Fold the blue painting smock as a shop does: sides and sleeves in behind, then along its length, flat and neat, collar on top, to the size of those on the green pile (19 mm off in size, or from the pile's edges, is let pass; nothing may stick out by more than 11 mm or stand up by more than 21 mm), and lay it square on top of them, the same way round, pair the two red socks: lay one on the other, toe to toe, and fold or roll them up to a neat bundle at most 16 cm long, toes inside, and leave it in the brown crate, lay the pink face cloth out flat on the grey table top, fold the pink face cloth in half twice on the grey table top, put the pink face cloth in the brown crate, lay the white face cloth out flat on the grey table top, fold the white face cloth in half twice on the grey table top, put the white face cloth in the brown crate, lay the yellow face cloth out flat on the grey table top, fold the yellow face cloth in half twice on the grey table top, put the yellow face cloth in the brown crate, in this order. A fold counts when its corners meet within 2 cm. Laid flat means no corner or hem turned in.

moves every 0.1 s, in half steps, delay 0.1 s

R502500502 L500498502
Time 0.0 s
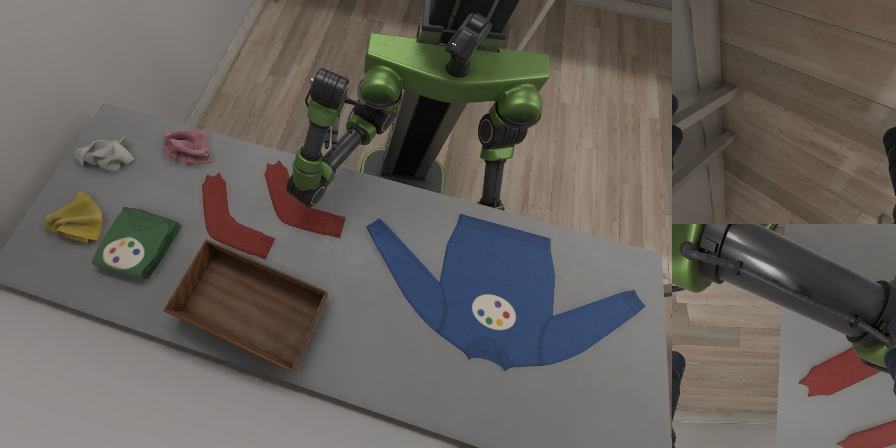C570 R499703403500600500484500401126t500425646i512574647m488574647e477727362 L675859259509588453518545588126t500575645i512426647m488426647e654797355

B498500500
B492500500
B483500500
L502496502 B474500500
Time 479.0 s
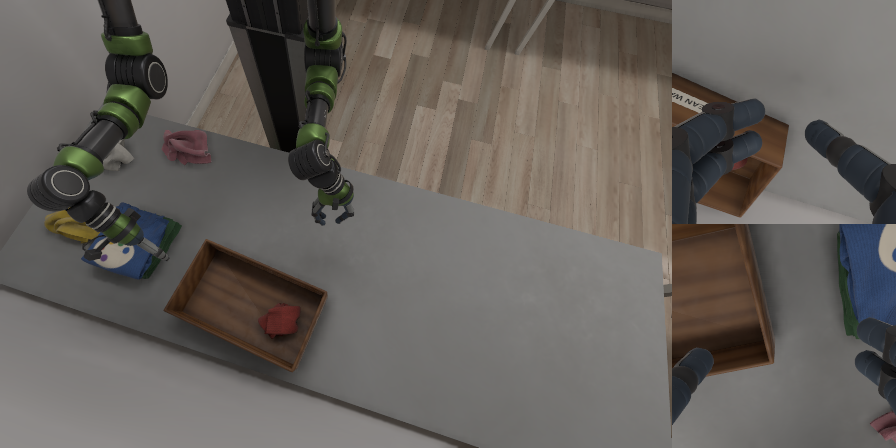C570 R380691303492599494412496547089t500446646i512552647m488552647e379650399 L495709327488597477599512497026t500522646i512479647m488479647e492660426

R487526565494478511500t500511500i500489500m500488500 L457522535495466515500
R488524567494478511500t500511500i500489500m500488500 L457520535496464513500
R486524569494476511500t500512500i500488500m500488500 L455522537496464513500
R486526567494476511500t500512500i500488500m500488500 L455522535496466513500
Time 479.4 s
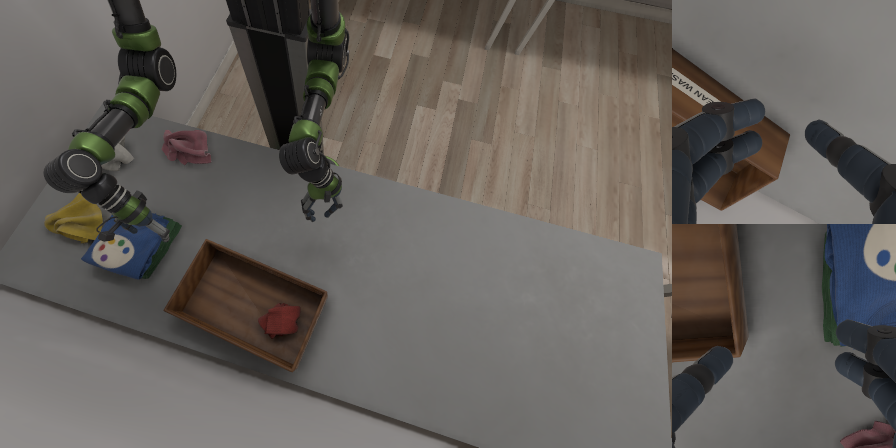C570 R378696314487598488407491534063t500459646i512540647m488539647e380656411 L487713333485595471596521518026t500522646i512479647m488479647e494659431

R486526567494476509500t500512500i500488500m500488500 L455522535496466513500
R488526567494478509500t500513500i500487500m500488500 L457522535496466513500
R486526567494478511500t500505499i500496499m500496499 L457522535495466515500
R486526567494476511500t500513496i500490497m500490497 L457522535495466515500
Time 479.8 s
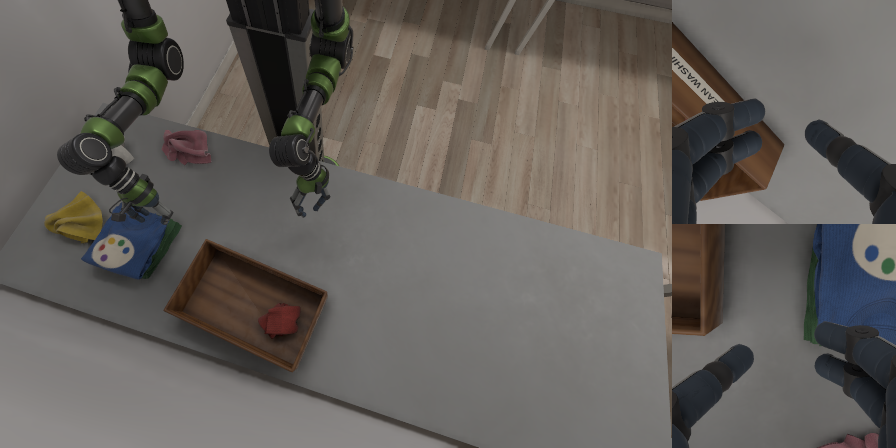C570 R375701326483597481403487521035t500473646i512526647m488526647e382659424 L479717339485592465588529538026t500522646i512479647m488479647e498658434

R486526567494476511500t500504499i500497499m500497499 L455522535495466515500
R486526567494476511500t500511497i500491498m500492498 L455522535498464514500
R486526567494478511500t500497502i500500502m500500502 L455522537498464514500
R487526565494478511500t500502500i500498500m500498500 L457522535498466514500
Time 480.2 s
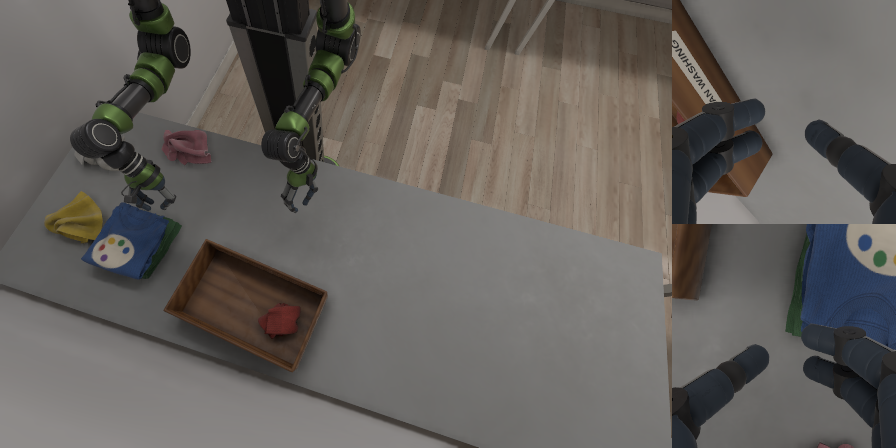C570 R372706339479594474402480505017t500484643i512518645m488518645e384661440 L470722345486590458573538557026t500522646i512479647m488479647e503657436

R487528561498476510500t500495502i500503501m500503501 L459520536500466514500
R487528555501474508500 L459518536504466515500
R487530551505472507500i500502501m500502501 L459516536507466515500
R486530548505472507500 L459516536509466516500
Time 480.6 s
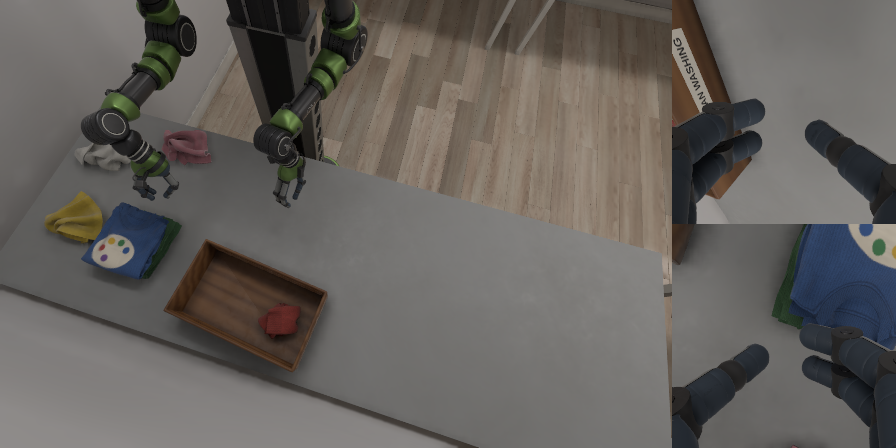C570 R370710348478593469404475493021t500481645i512519646m488519646e386661447 L463725351488589455558543569026t500522646i512479647m488479647e506657436

R485532550505472507500 L460516534509466516500
R485530550505474509500t500499500 L460516534509466516500
R487530551505474507500 L460516534509466516500
R487530551505472507500 L461516536509466516500
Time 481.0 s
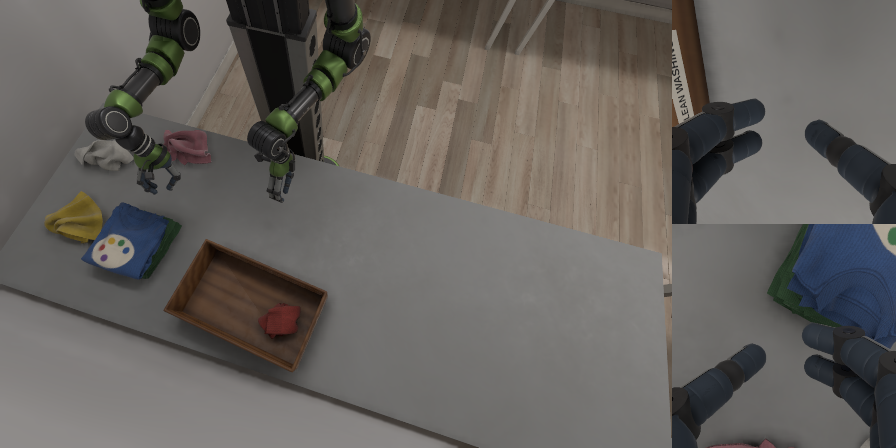C570 R367716357479593468408471475024t500479645i512520647m488520647e388661453 L456728357489590457537543582026t500522646i512479647m488479647e507657434

R485530550505472507500 L461516536509466516500
R485530550505472509500 L461516536507466515500
R486530548505474509500 L459516536507466515500
R487530551505474507500 L459516536509466516500
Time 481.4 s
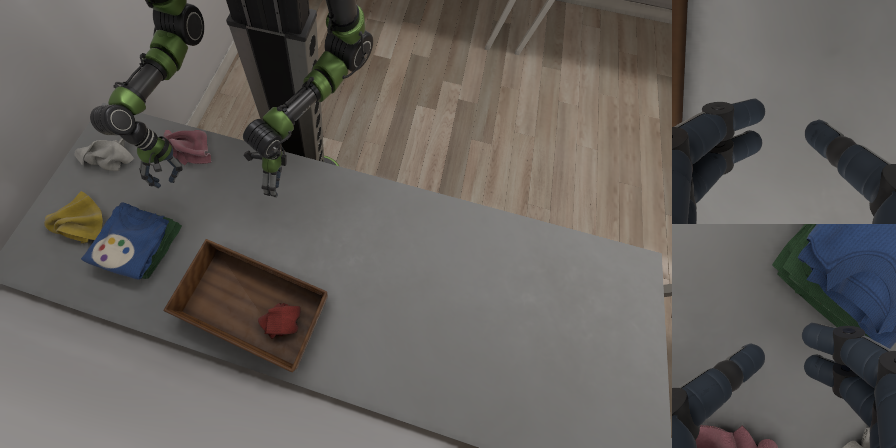C570 R364722365481592467415468459024t500479645i512520647m488520647e390660457 L449731363490591460515541590026t500522646i512479647m488479647e509657432

R486530548505472507500 L461516536509466516500
R486530548505472507500 L462516534509466516500
R486530548505472509500 L462516534509466516500
R488530549507474507500 L460516534509466516500
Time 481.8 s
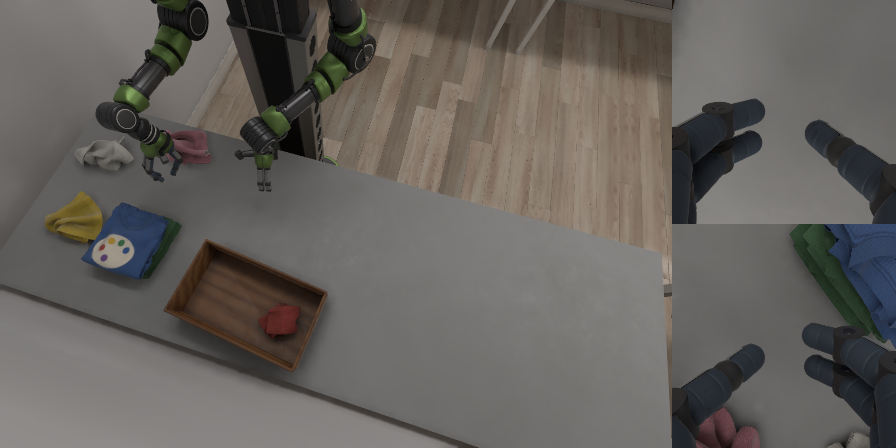C570 R361728375483593466426465442024t500479645i512520647m488520647e394659462 L440735370490592463488536592026t500522646i512479647m488479647e511657430

R488528545507476505500 L457514535512466510500
R489524539510476504500 L457512535515466507500
R490522537512478502500 L456512533518466503500
R490520535512478500500 L456510533518466503500
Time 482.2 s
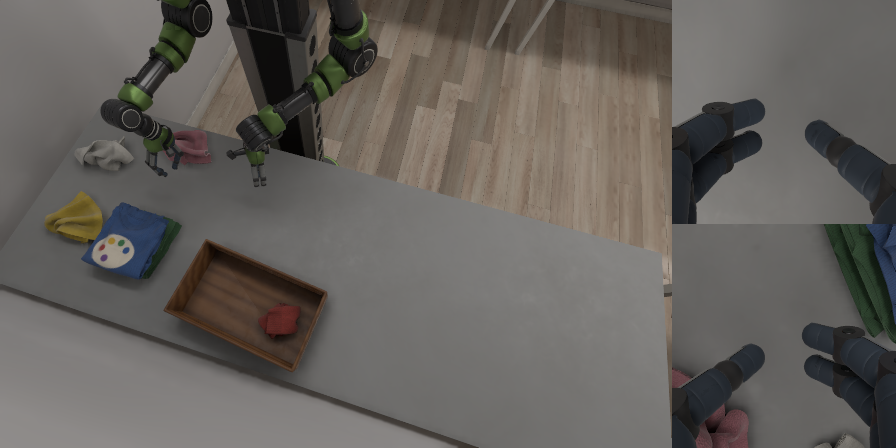C570 R359732382485593467436466432024t500479645i512520647m488520647e395658463 L434737375492594467469529590026t500522646i512479647m488479647e511658427

R490520535513480498500 L456510533518464503500
R490520535512478500500 L456510533518464503500
R492520537512478500500 L456510533518464503500
R492520535512478500500 L458510533518466503500
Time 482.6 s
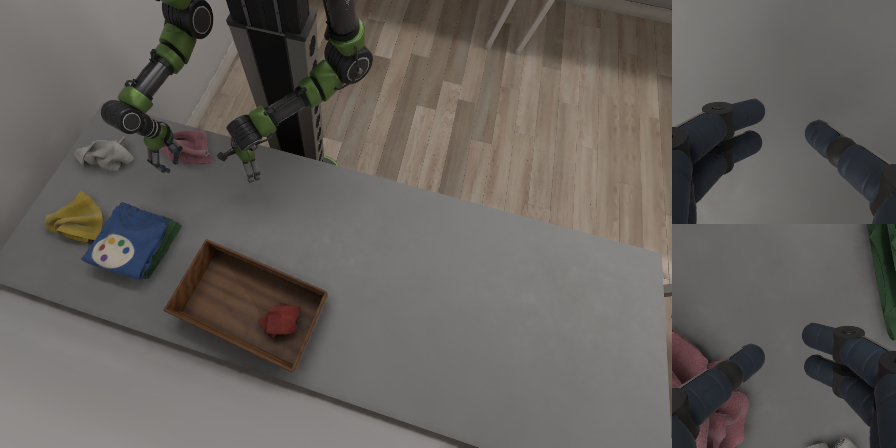C570 R357737389490596473447472420024t500479645i512520647m488520647e396658462 L425739381498597477446518582026t500522646i512479647m488479647e507659422

R492520535512480500500 L458510533518466503500
R490520535512480500500 L458512533518466503500
R490520535512478500500 L456512533520466503500
R490522535512478500500 L456510533520464503500
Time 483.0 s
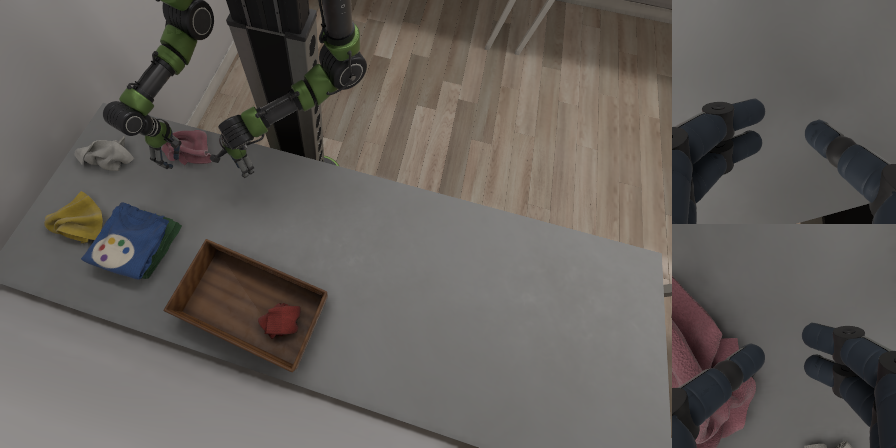C570 R356741395493598479458478412024t500479645i512520647m488520647e396659461 L417742388500599487430509570026t500522646i512479647m488479647e503660418

R492520535512478500500 L458510533518464503500
R492520533512480500500 L460510532516466503500
R494512523508486499500 L474508522512478502500
hold
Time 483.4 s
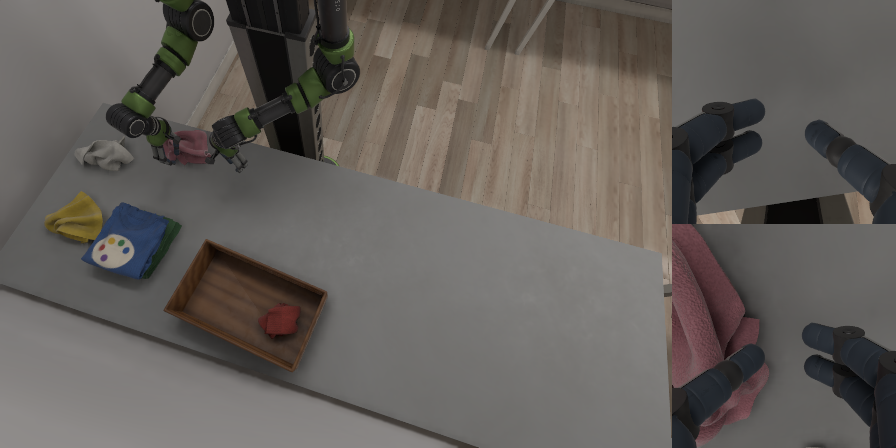C570 R354745401496599486470485406024t500479645i512520647m488520647e397659460 L409744393501600499416501554026t500522646i512479647m488479647e499661416

L497500504
hold
hold
R498518502508490499500
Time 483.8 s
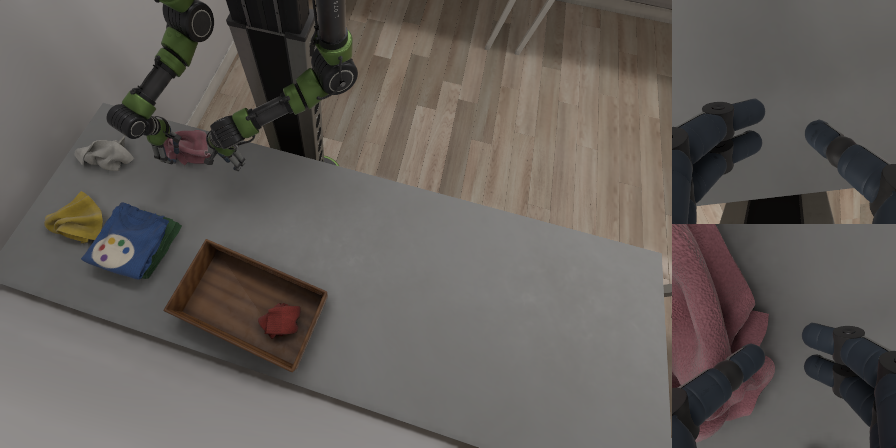C570 R354745402496599487472486405024t500479645i512520647m488520647e397659460 L408744394500600500415500552026t500522646i512479647m488479647e499661416

R493538503514480498500
R491552503521474497500
R491552503521474496500
R495540505515480496500
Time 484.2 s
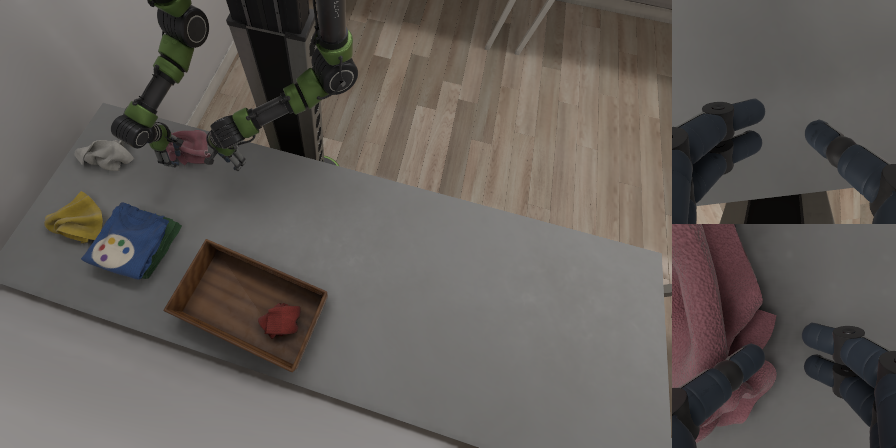C570 R352753403499600497485497401024t500479645i512520647m488520647e391660453 L408744394500600500415500552026t500522646i512479647m488479647e499661416

R498528510506488499500
R502520514502492500500
R502516514
R502514513500496500500
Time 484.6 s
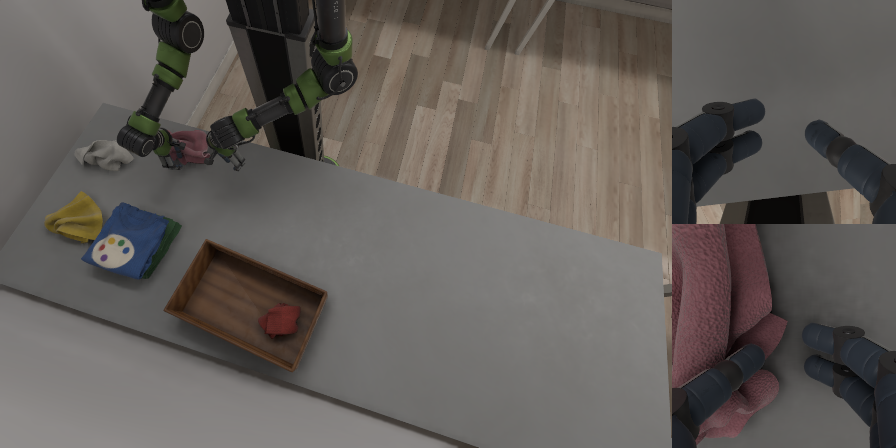C570 R352758404500600500492500400024t500479645i512520647m488520647e390661451 L408744394500600500415500552026t500522646i512479647m488479647e499661416

R501512508
R501510506
R501510504
hold
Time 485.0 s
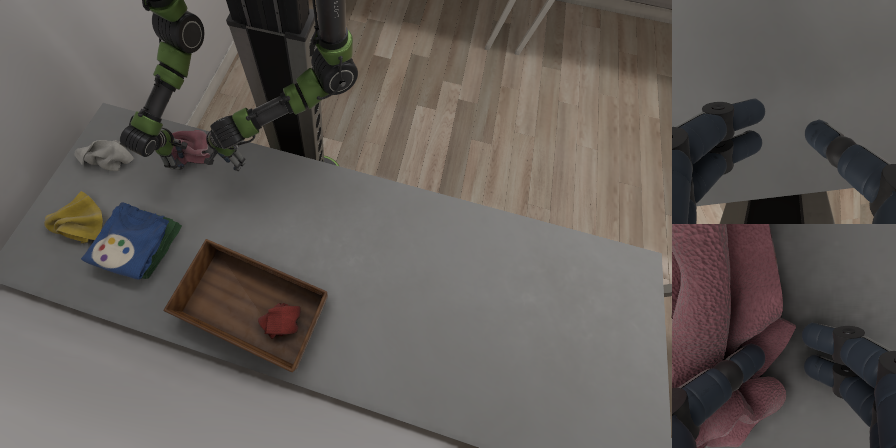C570 R352760406500600500493500400024t500479645i512520647m488520647e390661451 L408744394500600500415500552026t500522646i512479647m488479647e499661416

R502504502
Rt500499501
hold
hold
Rt500498501
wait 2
R500502498t500503501i500495500m500495500
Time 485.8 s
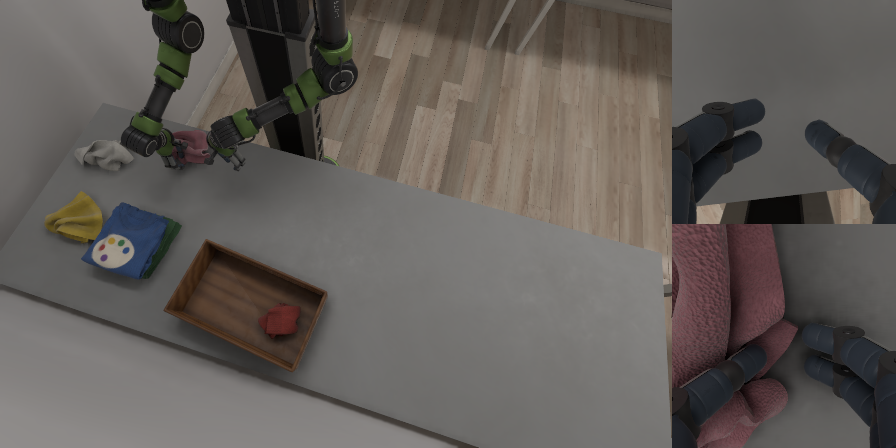C570 R352760406500600501493501400023t500480645i512520647m488520647e390661451 L408744394500600500415500552026t500522646i512479647m488479647e499661416

R501502496t500504501
R501504494i500494500m500495500
R501504492t500505500i500494500m500494500
R500504490t500505500i500494500m500495500
R500504490t500505500i500494500m500494500
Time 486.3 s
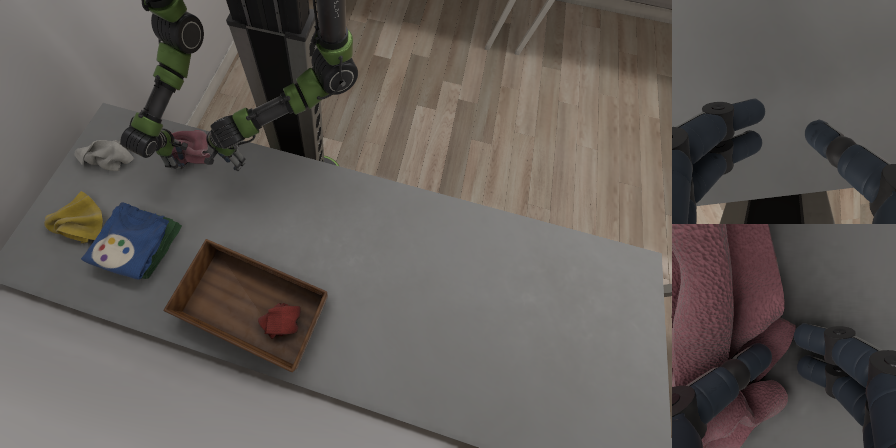C570 R352760405500600501492501400014t500484646i512514647m488515647e389661451 L408744394500600500415500552026t500522646i512479647m488479647e499661416

R500504490t500505500i500494500m500494500
R501504492t500505500i500494500m500494500
R501504492t500504500i500494499m500494499
R501504494t500504500i500494499m500494499
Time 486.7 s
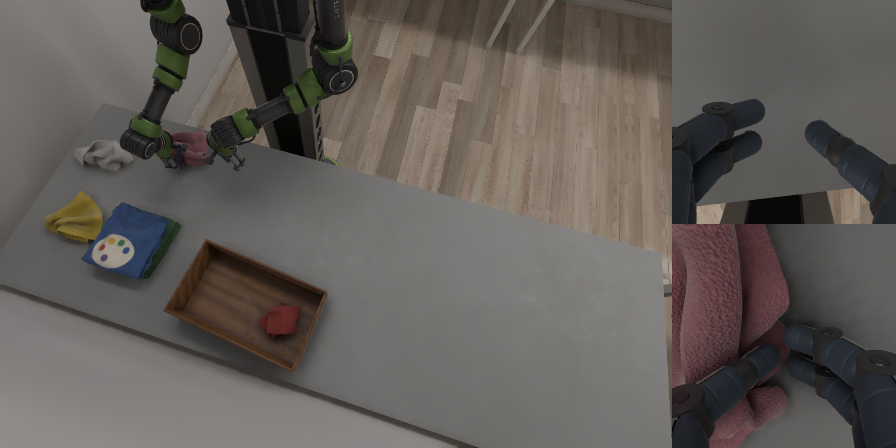C570 R352760403500600501492501400001t500490645i512508647m488508647e389661449 L408744394500600500415500552026t500522646i512479647m488479647e499661416

Rt500504501i500494500m500494500
R500502498i500495500
Rt500504498i500496498m500496498
R500504498t500515492i500487493m500488494
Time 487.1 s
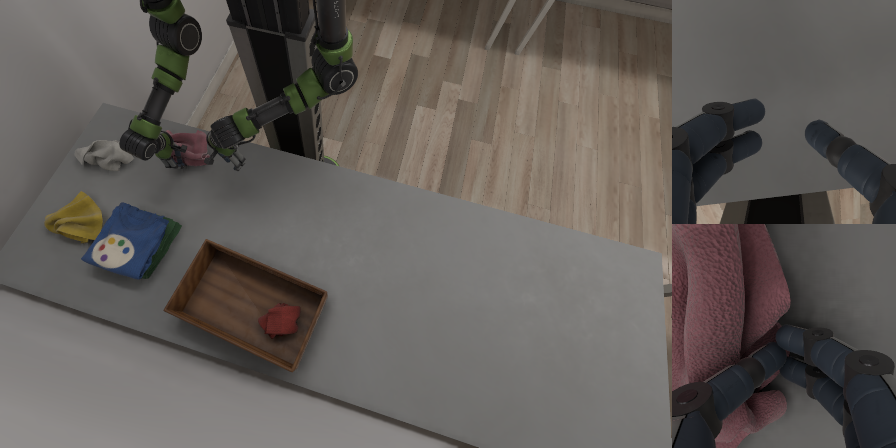C570 R352759403500600500492500400000t500493646i512503648m488503648e388661449 L408744394500600500415500552026t500522646i512479647m488479647e499661416

Rt500524486i500480489m500481489
Rt500525485i500479488m500479489
hold
hold
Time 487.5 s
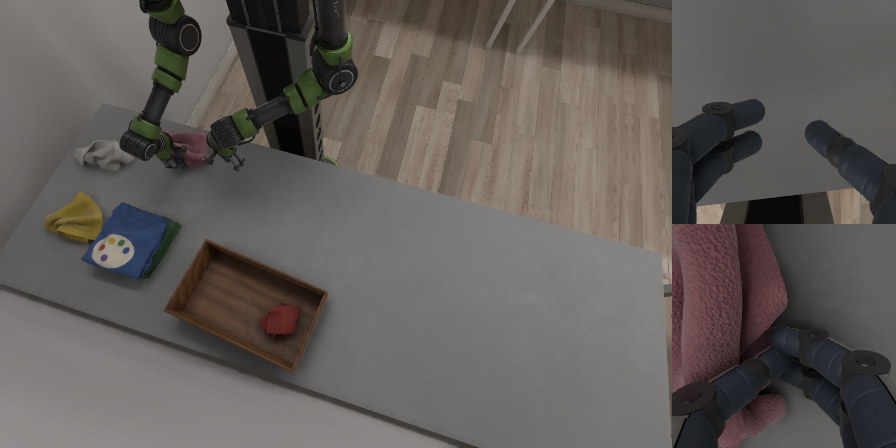C570 R352760402500600500492500400000t500497643i512500646m488500646e388661449 L408744394500600500415500552026t500522646i512479647m488479647e499661416

R502492500t500521487i500481489m500482489
R502484500
R500478500
R500476500
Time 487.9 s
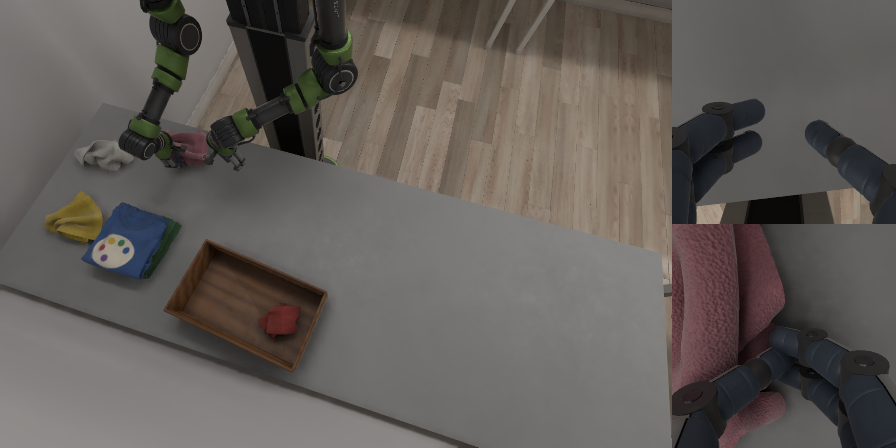C570 R352758402500600500492500400000t500498643i512499646m488499645e389661450 L408744394500600500415500552026t500522646i512479647m488479647e499661416

R500474500
R502476498
R502484500
Rt500503499i500500499m500500499
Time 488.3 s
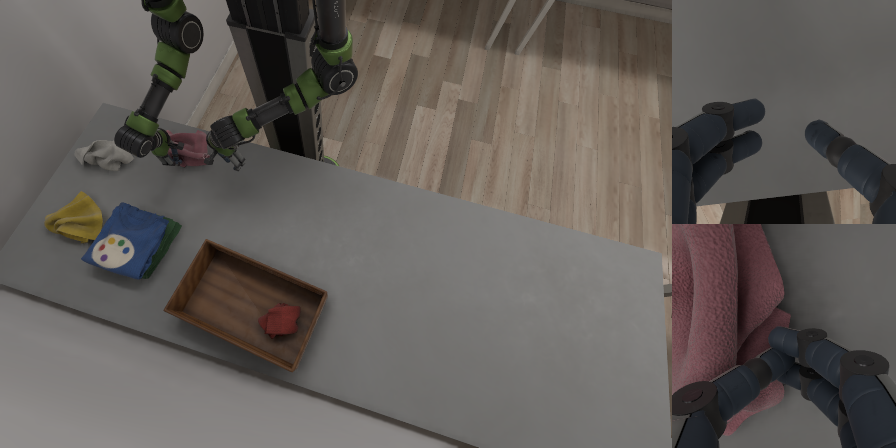C570 R352754402500600500492500400000t500498643i512499646m488499645e390661451 L408744394500600500415500552026t500522646i512479647m488479647e499661416

hold
Rt500504498i500498498m500498498
Rt500508497i500494497m500494497
R500498500500502500500t500507497i500494497m500494497
R502502502502512500500t500502499i500498499m500498499
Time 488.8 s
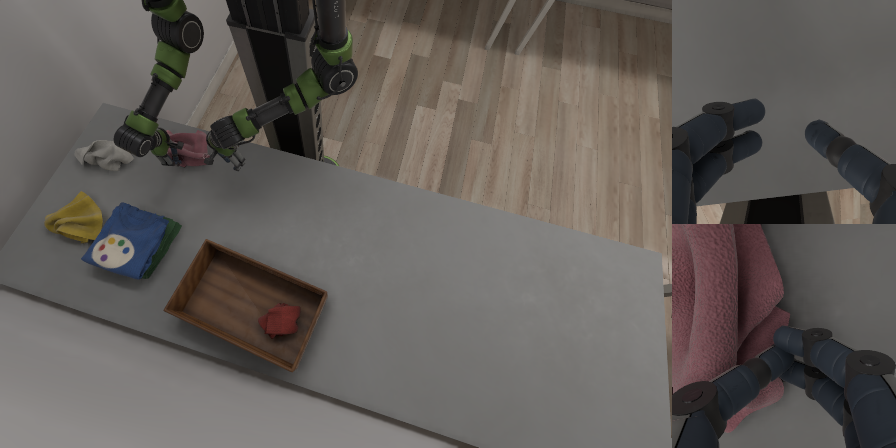C570 R352754402500600500492500400000t500498644i512502646m488502646e390661451 L408744394500600500415500552026t500522646i512479647m488479647e499661416

R502504502502524500500t500497501i500501500m500501500
R502508502502532498500i500501500m500502500
R502508502504536499500t500498500m500501500
R501510504504538499500t500499500
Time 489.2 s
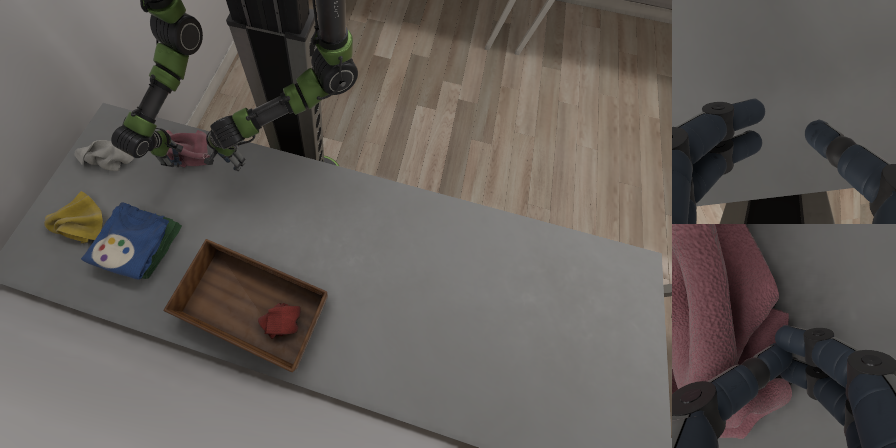C570 R352755402501600502475502403000t500496644i512504646m488504646e389661449 L408744394500600500415500552026t500522646i512479647m488479647e499661416

R501508504504538499500m500499500
R499508504502538498500
R501508504504536499500
R501510504502526498500
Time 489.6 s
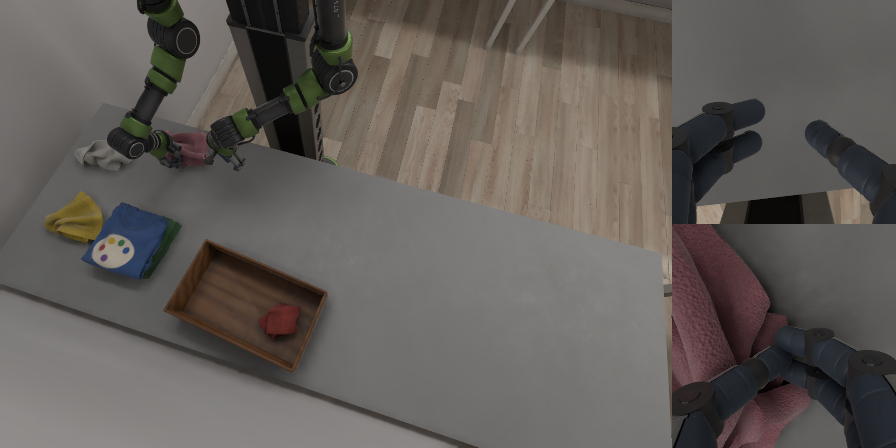C570 R352757402502600504456504410000t500496644i512503646m488503646e388661447 L408744394500600500415500552026t500522646i512479647m488479647e499661416

R501512504
R502512502t500507497i500491497m500492497
R504514503500502500500t500516491i500483493m500485493
R504510503t500522486i500479489m500480489
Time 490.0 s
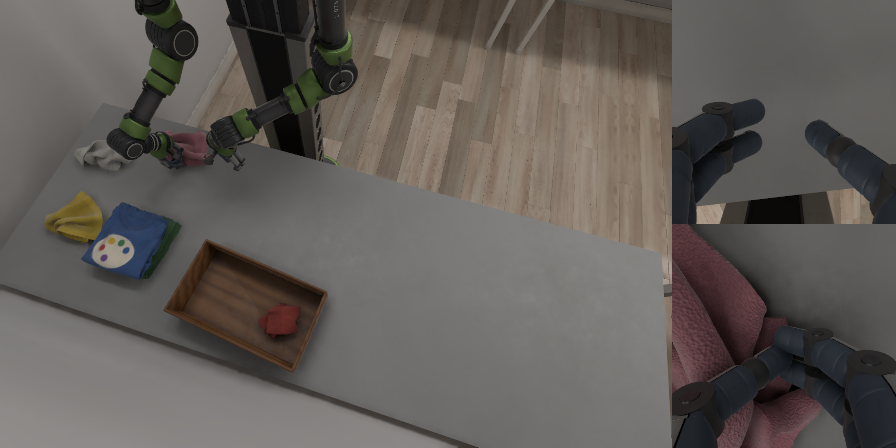C570 R352759403503600504448505415000t500497644i512502646m488502646e387661445 L408744394500600500415500552026t500522646i512479647m488479647e499661416

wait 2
Rt500520488i500482490m500482490
hold
Rt500519488
R501500504t500512493i500489494m500490494
R503500507t500493500i500508499m500508500
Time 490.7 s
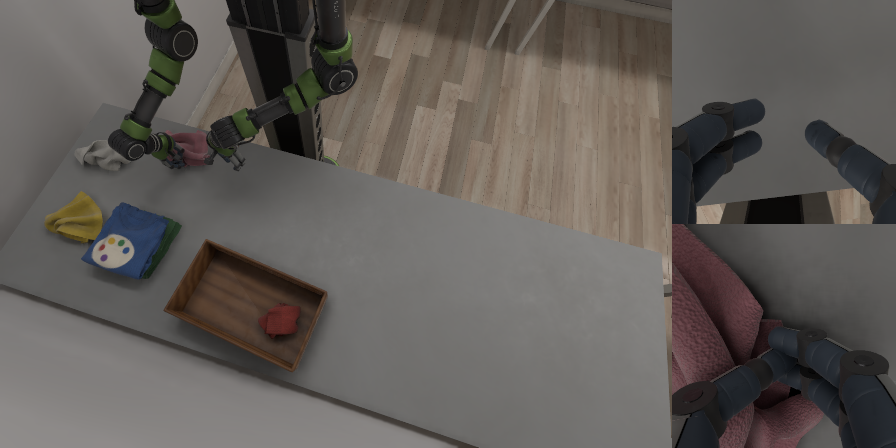C570 R352760403503600504448505415000t500499642i512499645m488499645e386661445 L408744394500600500415500552026t500522646i512479647m488479647e499661416

R505500507t500482502i500520501m500521501
R505498507t500476503i500526501
R505498507t500478504i500523502m500521502
R505498507i500518501m500522501
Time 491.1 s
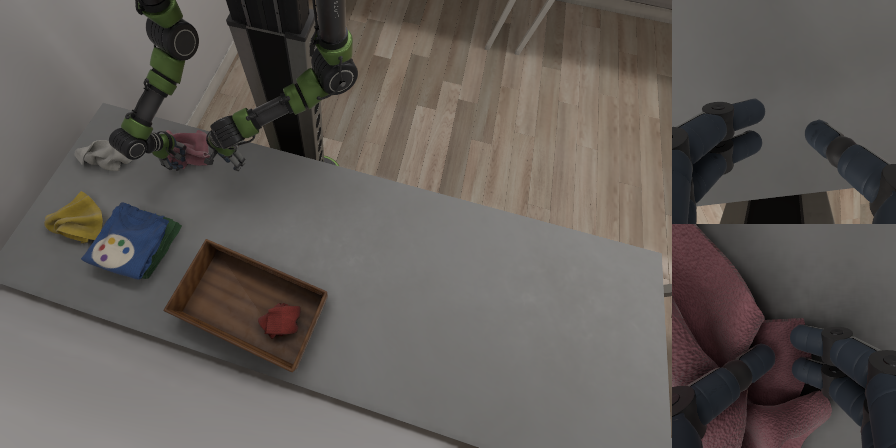C570 R353760404503600505448505415023t500478645i512520646m488517645e387661446 L408744394500600500415500552026t500522646i512479647m488479647e499661416

R505500507t500494500i500513500m500520500
R505500507t500497500i500510500m500516500
R505502507
R505500507t500503500i500501501m500503501
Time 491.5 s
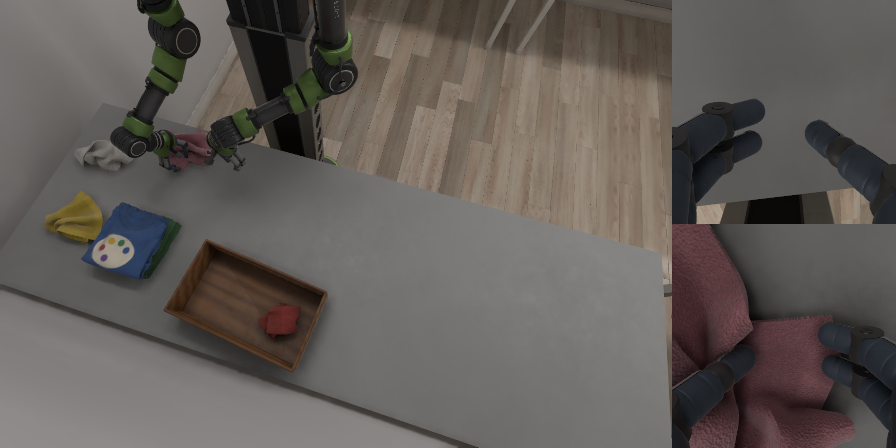C570 R354759405503600504448505415043t500473645i512531646m488534645e388661447 L408744394500600500415500552026t500522646i512479647m488479647e499661416

R505500509t500510497i500492499m500492500
R505500509t500517494i500485497m500485498
R505502509t500520492i500482496m500481497
R505500507t500513496
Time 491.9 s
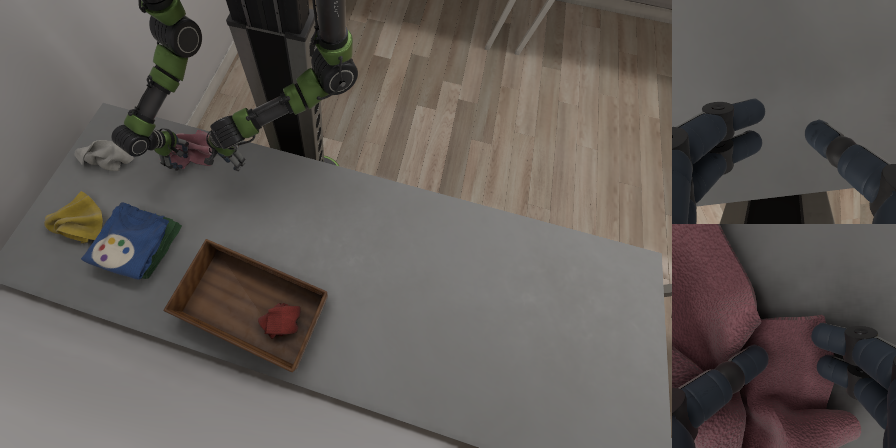C570 R354760407503600504448505415017t500487641i512520644m488523644e389661448 L408744394500600500415500552026t500522646i512479647m488479647e499661416

R505500507t500503500i500495500m500494500
R505498507t500497504i500500502m500500502
R505498507t500495504i500502502m500502502
Rt500495503i500502502m500502501
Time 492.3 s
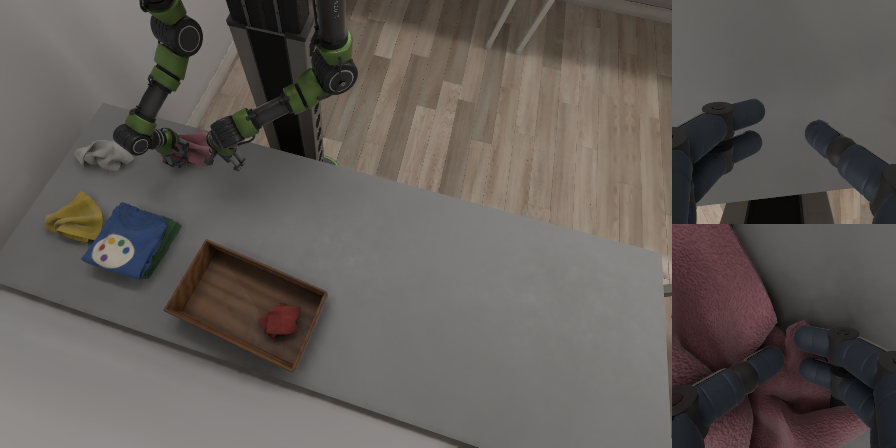C570 R355760408503600504448505415009t500491641i512516644m488517645e389661449 L408744394500600500415500552026t500522646i512479647m488479647e499661416

R503500505t500497502m500501501
Rt500497502i500502501m500502501
hold
hold
Ri500501501
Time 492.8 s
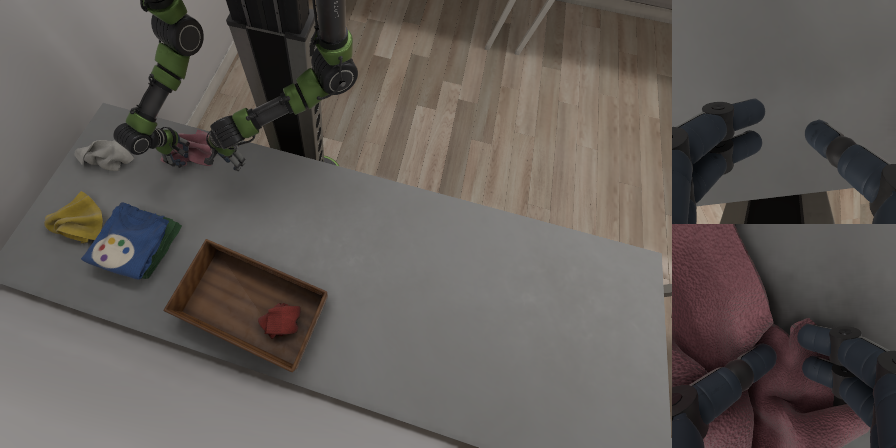C570 R355759408503600504448505415015t500486645i512518646m488519646e390661449 L408744394500600500415500552026t500522646i512479647m488479647e499661416

Rt500499501
R500498500505500497500i500501501
R500496500511500494500
R502496500511500494500
R504498503
R505498507
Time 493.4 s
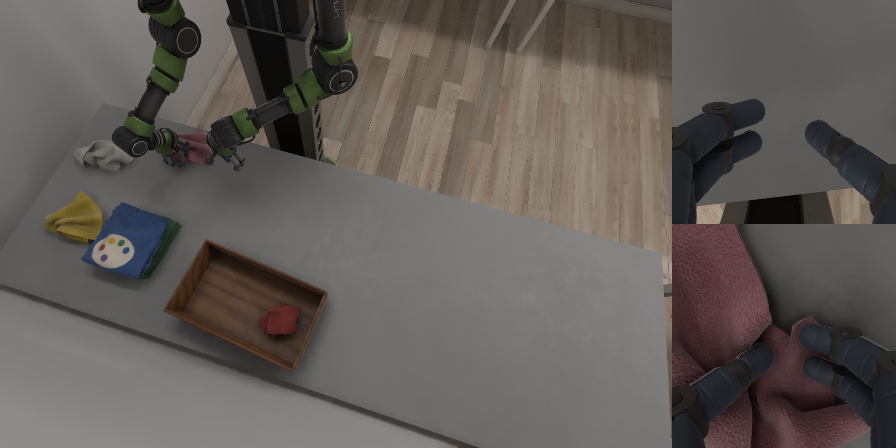C570 R355759408505599509448510415017t500485646i512518646m488520646e388661447 L408744394500600500415500552026t500522646i512479647m488479647e499661416

R505498509
R505498507
hold
R504500503
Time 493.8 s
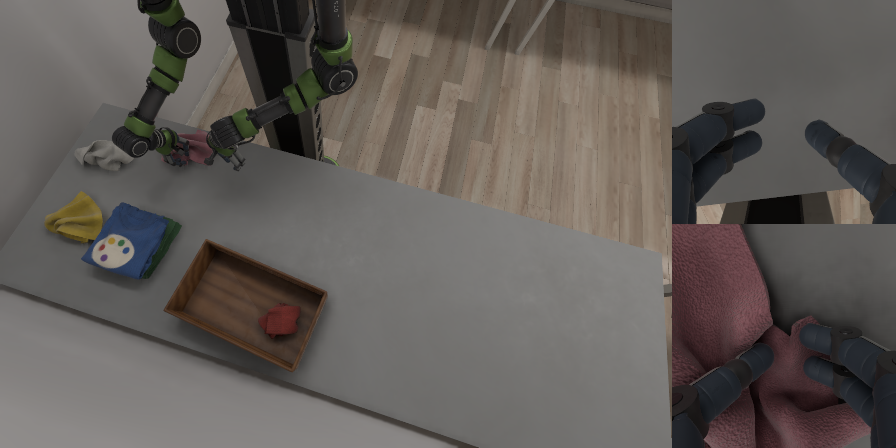C570 R356759409506599510448512415017t500485646i512518646m488520646e388661447 L408744394500600500415500552026t500522646i512479647m488479647e499661416

R502500502
hold
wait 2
R501498504
R503498505t500497500i500501500m500501501
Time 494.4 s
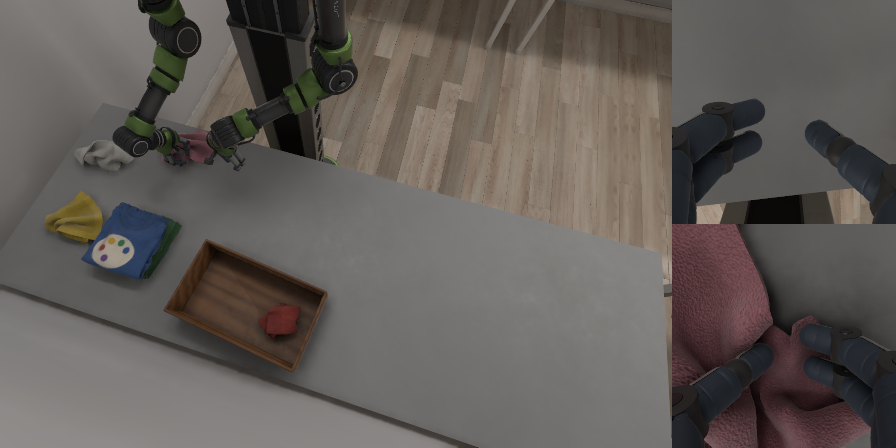C570 R356759409506599510448512415017t500485646i512518646m488520646e388661448 L408744394500600500415500552026t500522646i512479647m488479647e499661416

R505500507t500493500i500503500m500503501
Rt500492500i500504500
Ri500504500
R502498502t500496500m500502500
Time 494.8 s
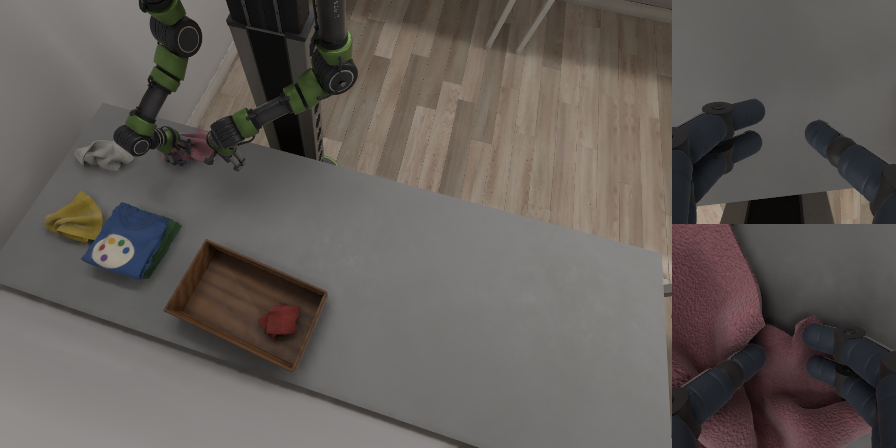C570 R356759410506599510448512415027t500478646i512521646m488522647e389661448 L408744394500600500415500552026t500522646i512479647m488479647e499661416

hold
Rt500499500m500502500
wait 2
R502502502498500502500
R502504502491500505500
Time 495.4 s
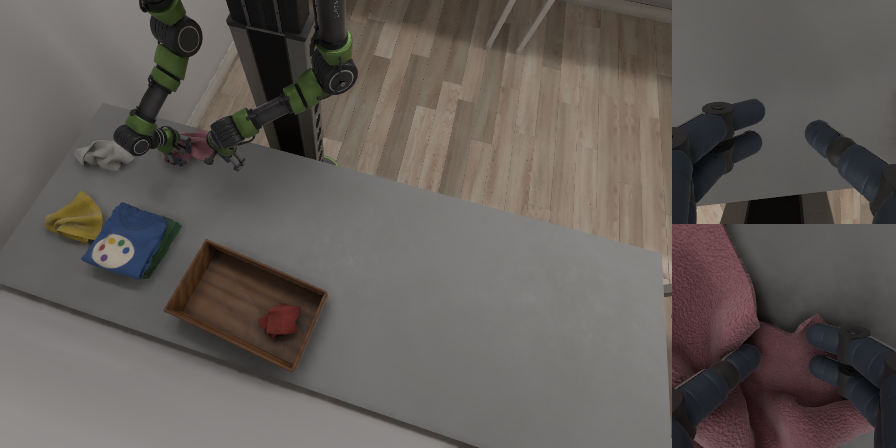C570 R357759410506599510448512415030t500476646i512523646m488523647e389661448 L408744394500600500415500552026t500522646i512479647m488479647e499661416

R502506502486500508500
R504506503484500511500
R502506502486500508500
R502504502
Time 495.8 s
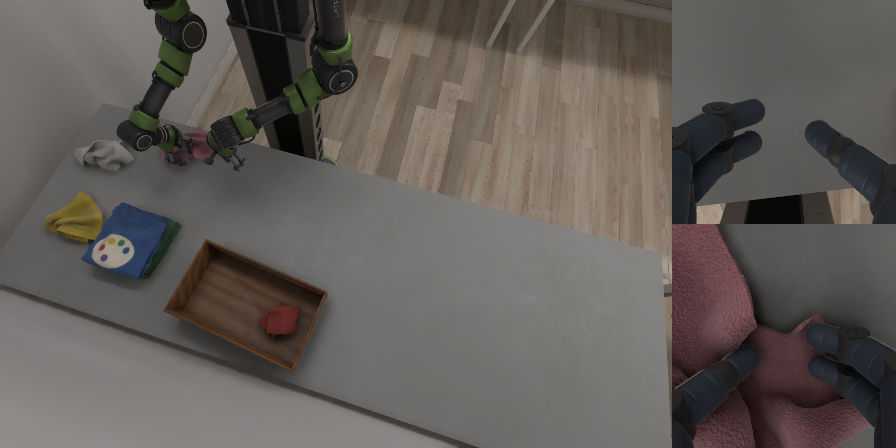C570 R357760410501600501448501415029t500476645i512523646m488523646e393660453 L408744394500600500415500552026t500522646i512479647m488479647e499661416

R500502502498500502500
Ri500501501
R502504500
hold
